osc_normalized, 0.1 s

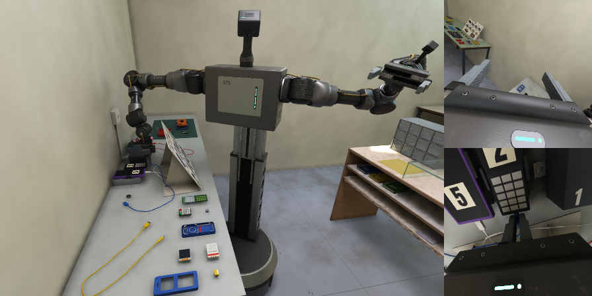R 208 -508 53, -2 2 -100, -83 -55 0, 8. L 350 519 612, 91 -41 -11, -38 -90 20, 110. Base. Camera 1130 327 696, -84 -34 -41, -39 92 2

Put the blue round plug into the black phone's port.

[0.000, 0.000, 0.000, -0.009, 0.007, 0.002, 0.57, 0.000, 0.000, 0.000, 0.000, 0.000, 0.000, -1.00, 0.000, 0.000, 0.000]
